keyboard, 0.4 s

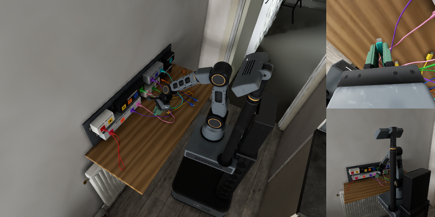R -37 1072 888, -41 89 -19, -42 0 91, 14. Base. Camera 2099, 0 76 65, 100 0 0

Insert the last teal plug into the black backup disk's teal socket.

> d24 r85 w25 e9 l1 x14
